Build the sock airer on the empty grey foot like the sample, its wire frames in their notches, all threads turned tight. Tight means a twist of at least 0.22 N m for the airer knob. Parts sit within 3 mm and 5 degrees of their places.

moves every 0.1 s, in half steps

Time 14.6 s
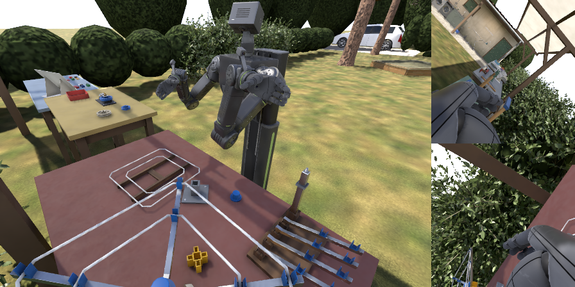C531 R449559471538490408416538461080t513490603i518589604m503590605r489590602l476588586e461610572 L531532368470498405405497530081t513510603i518411604m503410605r489410602l476412586e513603441

R502498501 L502498501
hold
Li501500500r500509501l500502501
Lm501500500r500536496l502520506
Li502500500m502500500r502554473l505545497
Lr502545457l506552474
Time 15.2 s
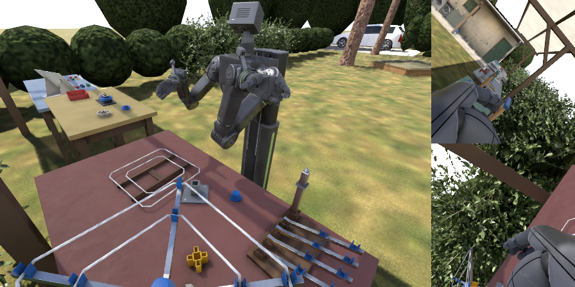C531 R449559471538490408416538461080t513490603i518589604m503590605r489590602l476588586e461610572 L531532368470498405405497530081t513510603i519411604m504410605r489445598l478433591e513603441

Lr502522461l504535460
hold
Ll500501486
Lr500500498l501500498
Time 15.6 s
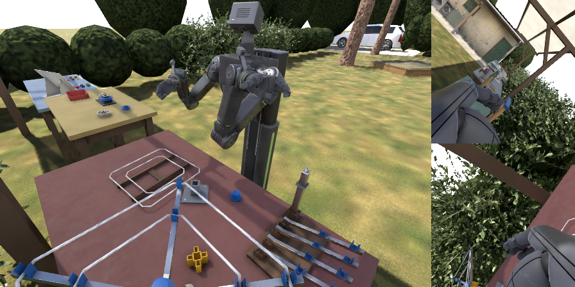C531 R449559471538490408416538461080t513490603i518589604m503590605r489590602l476588586e461610572 L531532368470498405405497530081t513511603i520411604m505410605r491467559l482468552e513603441

Lr500500498l501500498
Ri501500500r500491501l500498501
Rm501500500r500464495l502480506 Lr500500498l500500499
Ri502500500m502500500r502446473l505455497 Ll500500499
Rr502455456l506448474 Lr500500499
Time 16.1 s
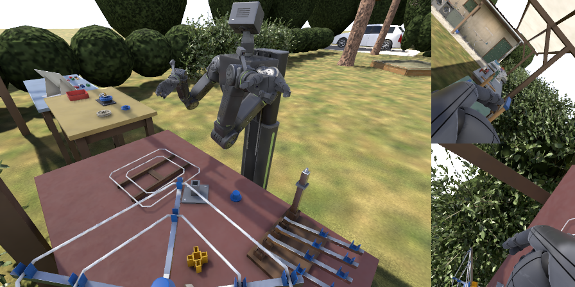C531 R449559471538490408416538461080t513490603i519589604m504590605r489555597l478567591e461610572 L531532368470498405405497530081t513511603i520411604m505410605r491467557l482468551e513603441

Rl504465460 Ll500499499
Rr501496480
Rl500499486
Rr500500498l501500498 Li500501500
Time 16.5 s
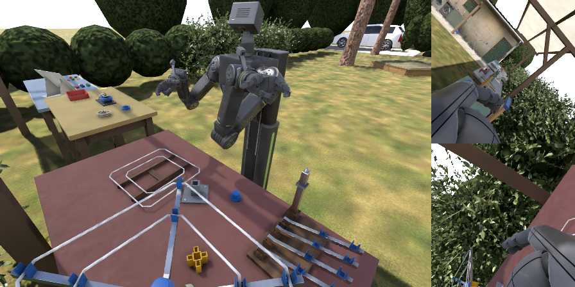C531 R449559471538490408416538461080t513489603i520589604m505590605r492533559l482532552e461610572 L531532368470498405405497530081t513511603i520411604m505410605r491467556l482467550e513603441

Rr500501496l500501498 L512508498t500494501i500509501m500506500e516512494
Rr500501497 L525524491t500489501i500514501m500512500e534524492
L548546479499502502500t500489501i500514501m500512500e552542494
Rr500500499 L567566463499504502500t500487500i500512500m500512500e574556498
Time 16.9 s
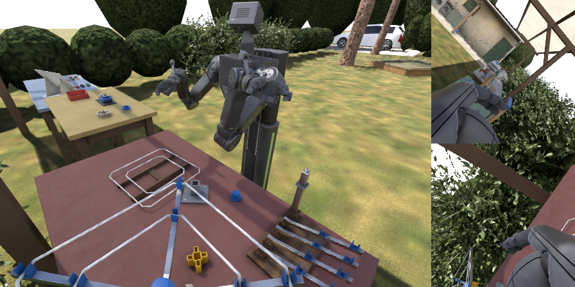C531 R449559471538489408416538461080t513489603i520589604m505590605r492534556l482533551e461610572 L533534367470498405405497530070t513503604i520422605m505418605r491467556l482467550e517607440

L582580454498504504500t500488500i500511500m500512500e596566503
L590586451496504505500t500487500i500509500m500512500e605566513
L596588456496504505500t500494500i500505500m500505500e626566520
L600588463497504503500t500496500i500503500m500505500e656564526
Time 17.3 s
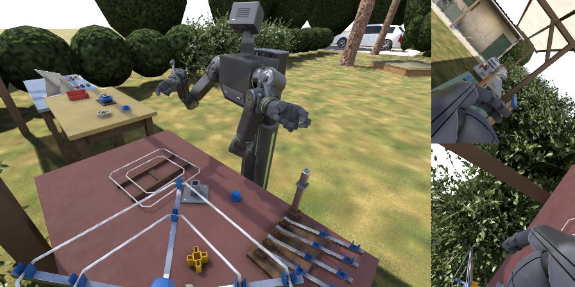C531 R449559471538490408416538461080t513489603i520589604m505590605r492534556l482533550e461610572 L548549358467495406406495534041t513488605i520435606m505433605r491467556l482467550e535618441

L602586478498506499500t500501500m500501500e691556536
L606586490502508496500t500491499i500506499m500506499r500499498l500500499e688542554
L607584508507510494500t500498500i500501500m500502500r500500499l500500501e664526575
R501500503 L606582522512512492500t500493499i500503499m500504499r500500499l501500500e640512591
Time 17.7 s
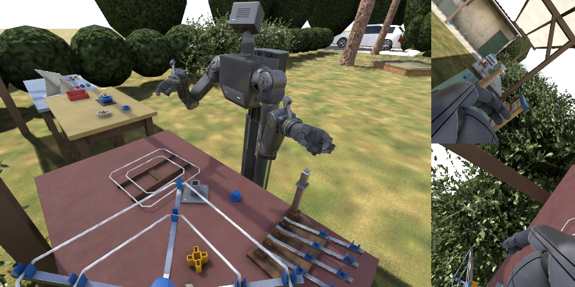C531 R450559471539490408416538461080t513489603i520589604m505590605r492534556l482533550e461610572 L565564355462496408408496538032t513483604i520439605m505437605r492466555l482467549e566626449

L600582535515514489500t500502500i500497500m500499500l500500501e631498606
L596582544519516486500e630482619
L590584555521518485500e628464629
L584586563525522482500
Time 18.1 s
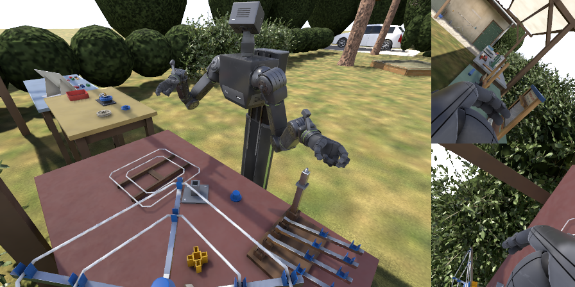C531 R449559471539490408416538460080t513489603i520589604m505590605r492534556l482533550e461609572 L581579361454508412411499546035t513485604i520437605m505437605r492466555l482467550e589624468

L570590570527524481500
L556592573527526481500r500500501e625390638
L536596575527528481500e620366623
L514600575527528481500e609356602
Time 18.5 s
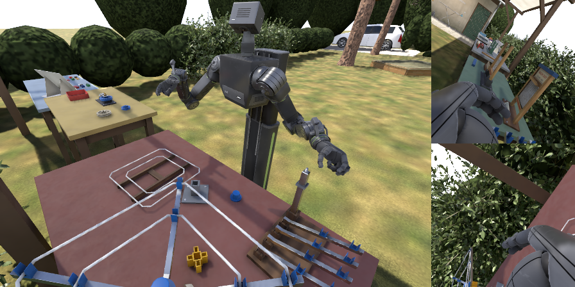C531 R449559471539489408416538461080t513489603i520589604m505590605r492534556l482533550e461610572 L591595374443526422419501559036t513485604i520436605m505436605r492467556l482467550e609608492

L492600570525528482500e577378571
L473594560520524484500e550412542
L466574545514520488500e528446520
L471552529510512491500e516472509
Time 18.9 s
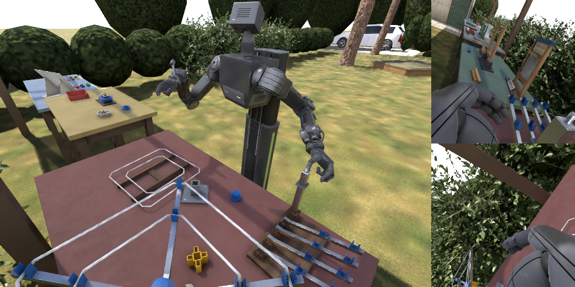C531 R449559471538490408416538461080t513489603i520589604m505590605r492534556l482533550e461610572 L588612385436541435429500570036t513485604i520436605m505436605r492467556l482467550e619592502

L480528516e510486502
L491512507503504497500e505492498
Le503496497
hold
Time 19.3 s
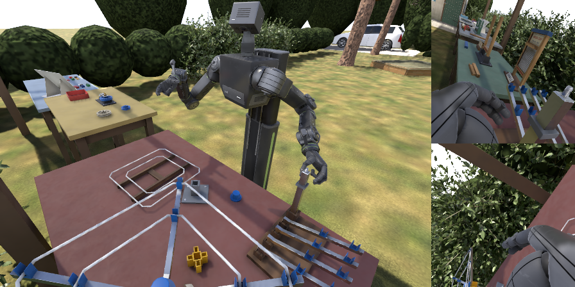C531 R449559471538490408416538461080t513489603i520589604m505590605r492534556l482533550e461609572 L586616387435544438431500572036t513485604i520436605m505436605r492467556l482467550e620590502

hold
L498500499
L489506489e502510486
L479514478e503520471
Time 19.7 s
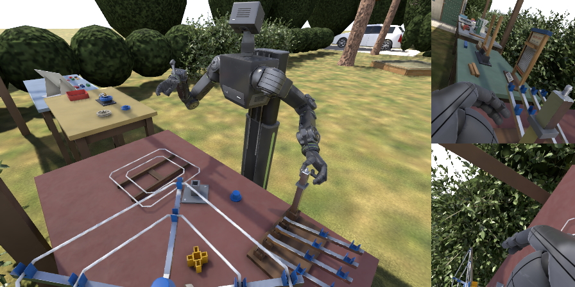C531 R449559471538490408416538461080t513489603i520589604m505590605r492534556l482533550e461610572 L585616386435544438431500572036t513485604i520436605m505436605r492467556l482467550e620591501

L469522470e499532461
L464524466
L465522468
L470518473
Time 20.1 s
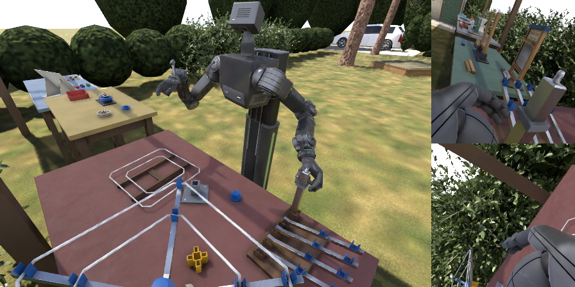C531 R449559471538490408416538461080t513489603i520589604m505590605r492534556l482533550e461610572 L580620381435544438431500572036t513485604i520436605m505436605r492467556l482467550e619597494

L476514479
L482512482
L488508488
hold
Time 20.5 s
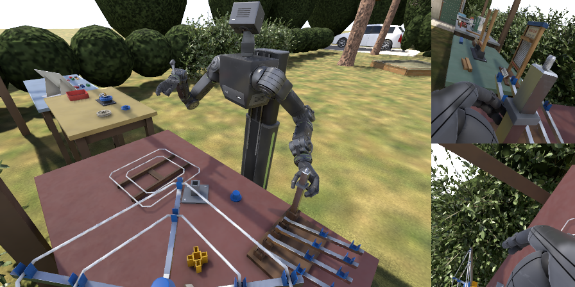C531 R449559471538490408416538461080t513489603i520589604m505590605r492534556l482533550e461610572 L576622377435544438431500572036t513485604i520436605m505436605r492467556l482467550e617601491

hold
hold
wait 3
L503500503
hold
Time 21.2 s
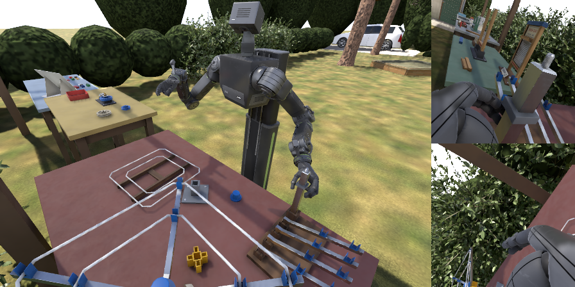C531 R449559471538490408416538461080t513489603i520589604m505590605r492534556l482533550e461610572 L576622377435544438431500572036t513485604i520436605m505436605r492467556l482467550e617602490

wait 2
L500498500
hold
Lt500495500i500504500m500504500
hold
Li500504500m500504500
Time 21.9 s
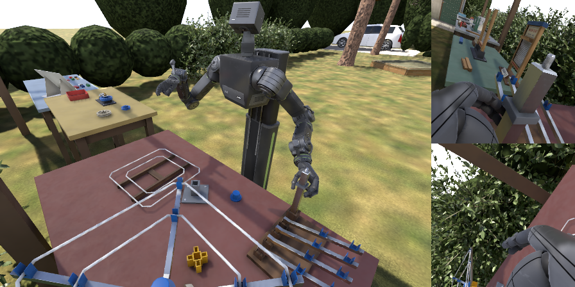C531 R449559471538490408416538461080t513489603i520589604m505590605r492534556l482533550e461610572 L576622377435544438431500572030t513482604i520439605m505439605r492467556l482467550e617602491

Lt500496500i500504500m500504500
Li500504500m500504500
Lt500497500i500504500m500504500
Lt500497500i500504500m500504500
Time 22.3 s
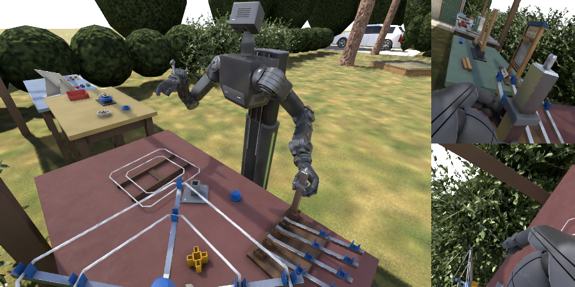C531 R449559471538490408416538461080t513489603i520589604m505590605r492534556l482533550e461610572 L576622377435544438431500572022t513479604i520444605m505444605r492467556l482467550e617602491

Lt500496500i500504500m500504500
Li500504500m500504500
Lt500501500i500504500m500500501
Lt500497500i500501500m500501500r500500499
Lt500492498i500502499m500503498r500500498l501500498
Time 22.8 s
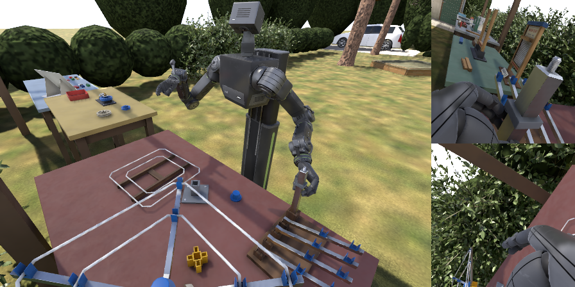C531 R449559471538490408416538461080t513489603i520589604m505590605r492534556l482533550e461610572 L576622377435544438431500572018t513477605i520447606m505446606r492467555l482467550e617602491

Lt501488497i499503499m500505498r500500497
Lt501490497i499504498
L502492501t501490497i499506498m500506498r500500497l501500498
L502480501
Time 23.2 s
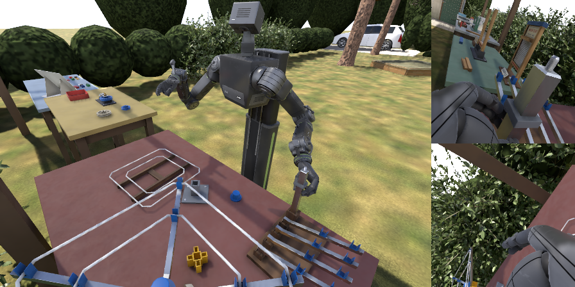C531 R449559471538490408416538461080t513489603i520589604m505590605r492534556l482533550e461610572 L576622377435544438431500572016t513475604i520447605m506447605r492467552l483467548e617602491

L499466502r500500498l500500498
L499456502r500500498l500500498
L499452502
L502452501t501489497r500500498l500500498e524476490
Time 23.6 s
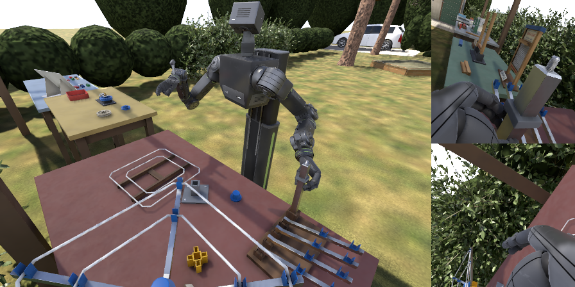C531 R449559471538490408416538461080t513489603i520589604m505590605r492534556l482533550e461610572 L576615377435544438431500572016t513476604i520447605m506447605r492467550l482467546e620599490

L502464501e519480491
L502478501e513486495
Lr500499499l500499499e505496498
hold
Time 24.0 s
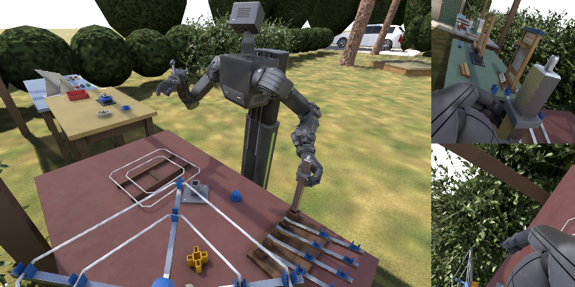C531 R449559471538490408416538461080t513489603i520589604m505590605r492534556l482533550e461610572 L576611377435544438431500572016t513476604i520447605m506447605r492466549l482466544e622596488

hold
hold
L478492500500508500500r500499499l500499499
L453486498499516502500
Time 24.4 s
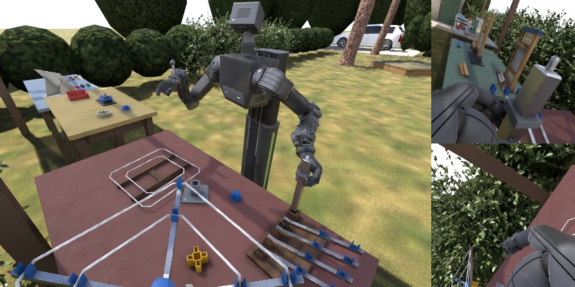C531 R449559471538490408416538461080t513489603i520589604m505590605r492534556l482533550e461610572 L574611377434544439433500574016t513476604i520447605m506447605r492466548l482465543e623596488

L417480496499530502500
L393482497500538504500
L376488502502542505500t502489497r499499499e508508423
L368496506502542505500
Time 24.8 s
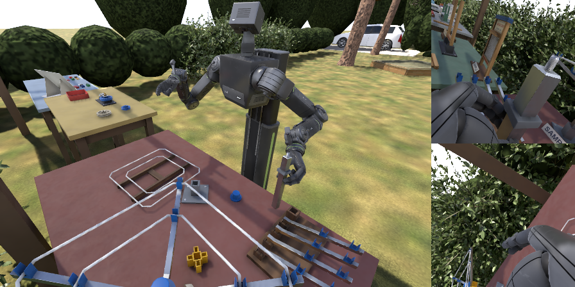C531 R449559471538490408416538461080t513489603i520589604m505590605r492534556l482533550e461610572 L556608377422543455449498586016t513476604i520447605m506447605r492465547l482465543e625596478

L365498511503542503500
L364500515502540501500
L366496520503538499500e482516402
L366492525503536499500e473518398
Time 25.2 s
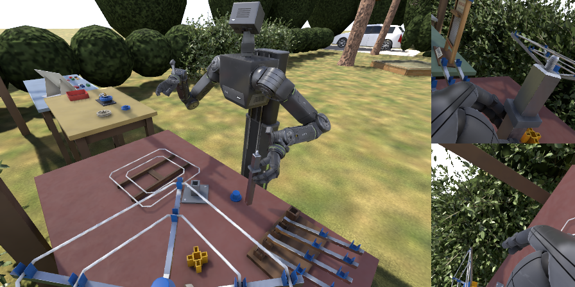C531 R449559471538490408416538461080t513489603i520589604m505590605r492534556l482533550e461610572 L532608380413543474470497595016t513476604i520447605m506447605r491464547l481465543e622601463

L368484532503532497500e465516397
L371480540502530496500e453520400
L373474549502526496500e442524409
L379476558499524497500e432528418
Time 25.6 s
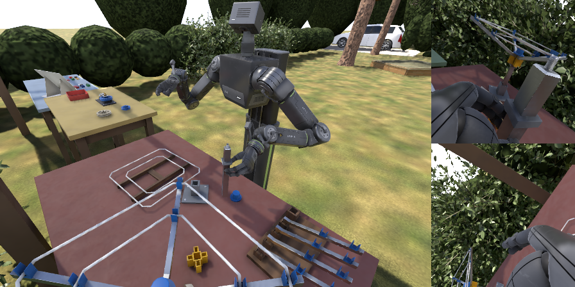C531 R449559471538490408416538461080t513489603i520589604m505590605r492534556l482533550e461610572 L513606386411544488485496599016t513476604i520447605m506447605r491464547l481465543e615604446

L381480568499522497500
L385486574499520497500
L392496578500518500500
L403506577500514500500e412546487
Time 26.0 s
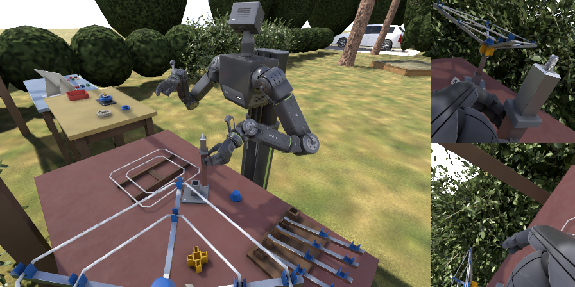C531 R449559471538490408416538461080t513489603i520589604m505590605r492534556l482533550e461610572 L491604400411545499497497600016t513476604i520447605m506447605r491464547l481465543e600611437

L426514564500510500500e432538502
L450514548e454526507
L475510529e475514507
Le490506504
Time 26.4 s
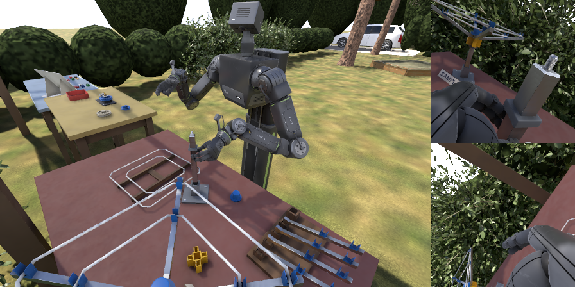C531 R449559471538490408416538461080t513489603i520589604m505590605r492534556l482533550e461610572 L482607408411546502500497600016t513476604i520447605m506447605r491464547l481465543e590617438

hold
L502498501500502500500
hold
Lm499504499
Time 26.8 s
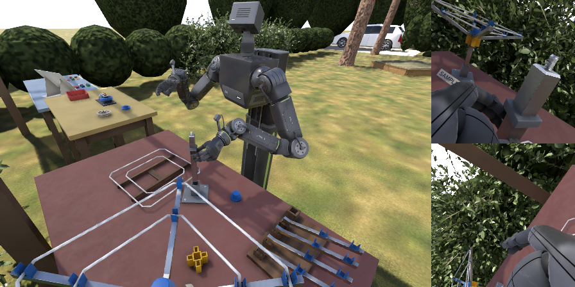C531 R449559471538490408416538461080t513489603i520589604m505590605r492534556l482533550e461610572 L482607408411546502501497600016t513476604i520447605m506447605r491464547l481465543e590617438

L501500503
L501506503497502501500
L503512503497504503500
L504518502
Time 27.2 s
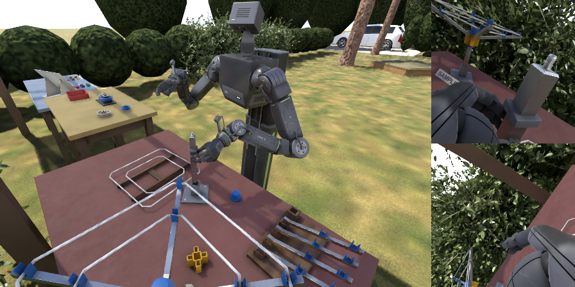C531 R449559471538490408416538461080t513489603i520589604m505590605r492534556l482533550e461610572 L482608408411545503503498600016t513476604i520447605m505447605r491464547l481465543e591617438

L504518502
L502522501
L501528503
L501534503
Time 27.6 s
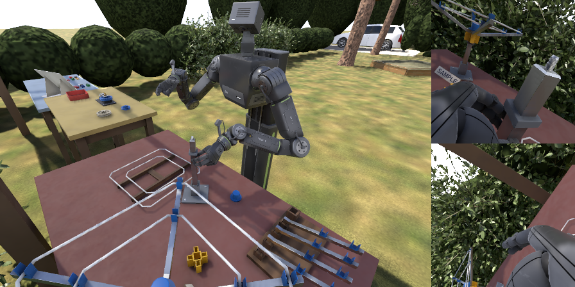C531 R449559471538490408416538461080t513489603i520589604m505590605r492534556l482533550e461610572 L482612408411545503503498600016t513476604i520447605m505447605r491464547l481465543e593617441

L501540503
L502544501
L502546501e506504518
L502542501
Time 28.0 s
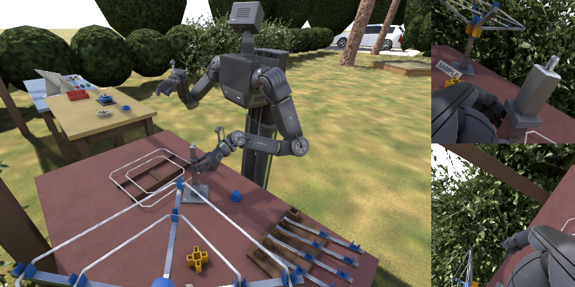C531 R449559471538490408416538461080t513489603i520589604m505590605r492534556l482533550e461610572 L482620408411545503503498600016t513476604i520447605m505447605r491464547l481465543e594618445

L504536502
L503524503
hold
L501502503
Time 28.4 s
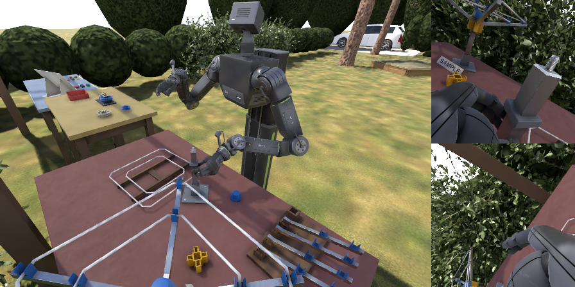C531 R449559471538490408416538461080t513489603i520589604m505590605r492534556l482533550e461610572 L482624408411545503503498600016t513475604i520447605m505447606r491464547l481465543e595619447

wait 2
Lt500495499i500503500m500502499
Lt499500500i499500500m500501500
L502498501t500501500i500499500m500499500
Lt500502500i500498500m500498500
Lt500502500i500498500m500497500
Lt500503500i500497500m500497500
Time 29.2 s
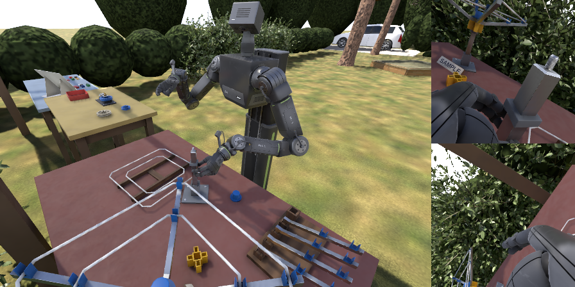C531 R449559471538490408416538461080t513489603i520589604m505590605r492534556l482533550e461610572 L483624408411545503503498600021t513478604i520445605m505444606r491464547l481465543e595619447

Lt500508500i500492500m500491500r500500502l500501502
Lt500513500i500486500m500487500r500501503l501502503
Lt500517500i500483500m500483499r500501506l501502505
Lt500519500i500481500m500482499r500501505l500500503
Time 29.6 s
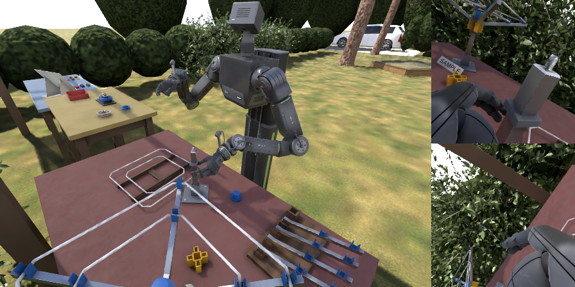C531 R449559471538490408416538461080t513489603i520589604m505590605r492534556l482533550e461610572 L483624408411545503503498600050t513492605i520429606m505429605r491466551l482467547e595619447

Lt500517500i500484500m500484500l500500503
Li500489500m500489500
Lr500500502
Ll501500501
hold
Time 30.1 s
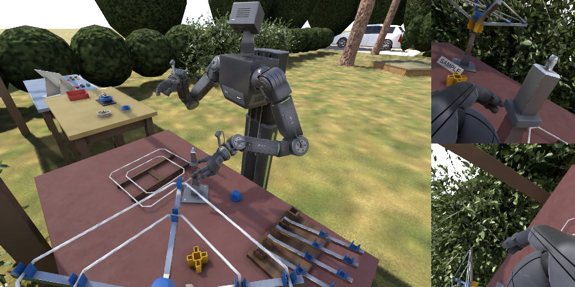C531 R449559471538490408416538461080t513489603i520589604m505590605r492534556l482533550e461610572 L483624408411545503503498600079t513506605i520415606m505415605r491466555l482467549e595619447

hold
Ll500500501
hold
L511494500
L526486500
L543478501
L552474500
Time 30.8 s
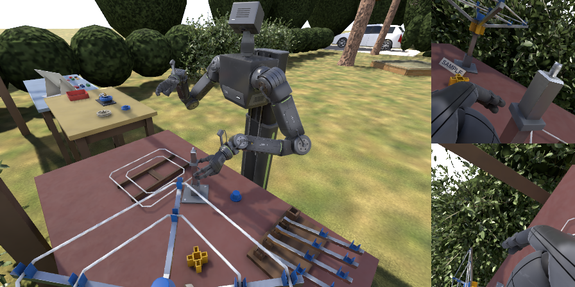C531 R449559471538490408416538461080t513489603i520589604m505590605r492534556l482533550e461610572 L486622408411545503503498600079t513506605i520415606m505415605r491466555l482467550e598617447

L553474498
L548476494498500499500
L538490477499496497500e533470483
L525508445499494493500e514478467
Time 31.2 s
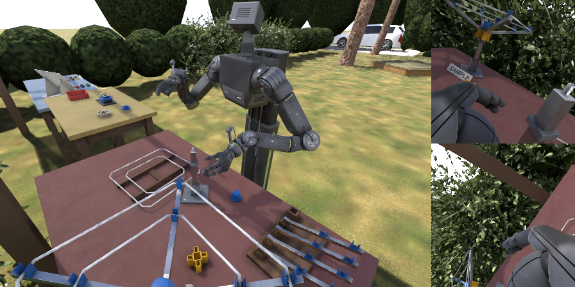C531 R449559471538490408416538461080t513489603i520589604m505590605r492534556l482533550e461610572 L494619406411545503503499600079t513506605i520415606m505415605r491466555l482467550e606611446

L514528413500490489500e495484450
L509540389500488485500e481488442
L509546378500486485500e474486437
L512546373499484482500e470484438
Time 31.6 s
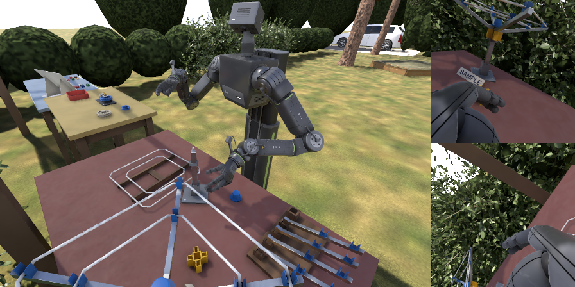C531 R449559471538490408416538461080t513489603i520589604m505590605r492534556l482533550e461610572 L496625389414552498497498600079t513506605i520415606m505415605r491466555l482467550e604609437

L512546371499484482500e466484436
L511544370501484483500e461484436
L511546370501486483500e455484436
L511544370502486484500e450482438
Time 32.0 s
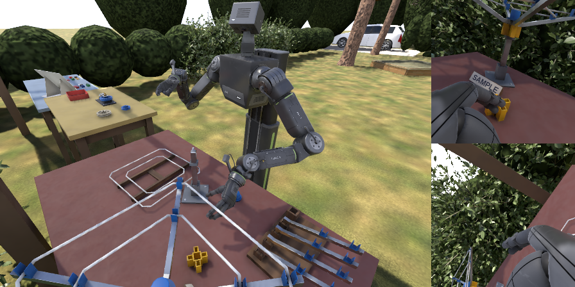C531 R449559471538490408416538461080t513489603i520589604m505590605r492534556l482533550e461610572 L497634367420560491488499599079t513506605i520415606m505415605r491466555l482467550e598606426

L512544371502486484500e445482440
L512542373502486484500e439482444
L511536390502488486500e439486453
L508526417501490487500e450490464
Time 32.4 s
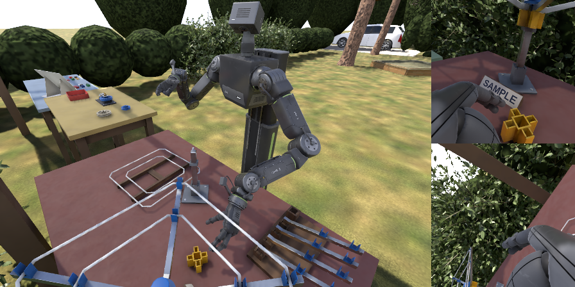C531 R449559471538490408416538461080t513489603i520589604m505590605r492534556l482533550e461610572 L499641345427567486481499598079t513506605i520415606m505415605r491466555l482467550e589602416

L505516450e465494479
L503508477500496496500e480498490
hold
hold
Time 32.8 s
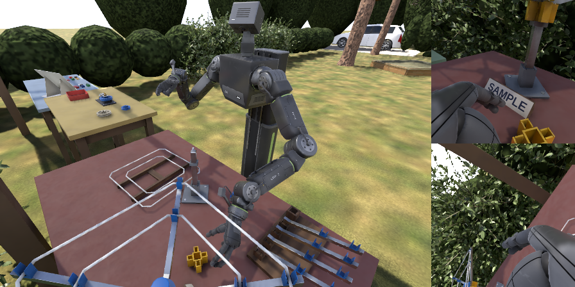C531 R449559471538490408416538461080t513489603i520589604m505590605r492534556l482533550e461610572 L500644338429569485478499598079t513506605i520415606m505415605r491466555l482467550e585601413

hold
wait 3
L498496504
hold
hold
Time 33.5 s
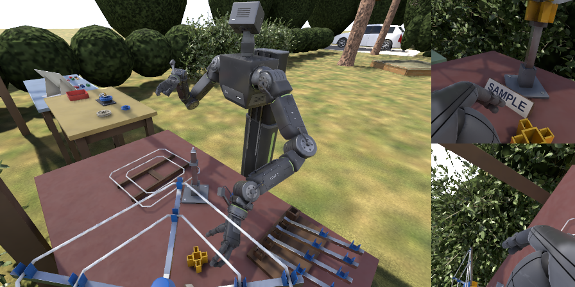C531 R449559471538490408416538461080t513489603i520589604m505590605r492534556l482533550e461610572 L500644338430569484478499597079t513506605i520415606m505415605r491466555l482467550e584602414

hold
L487512499
L472526495
L459538494498502499500
L455540494
